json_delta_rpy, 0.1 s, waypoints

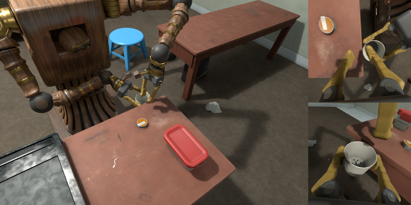R 358 207 -20, 77 53 -35, 56 -83 -1, 73. L 407 203 49, 4 -30 -95, -98 -18 2, 32. Camera 930 -143 660, -56 41 -72, 56 83 5

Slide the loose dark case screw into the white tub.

{"right": {"position": {"x": 0.0, "y": 0.4, "z": -0.5}, "rotation": {"roll": -0.3, "pitch": -0.3, "yaw": 0.1}, "grip": 0.63}, "left": {"position": {"x": 23.3, "y": -16.1, "z": 10.1}, "rotation": {"roll": -13.6, "pitch": 1.2, "yaw": 12.9}, "grip": 0.34}}
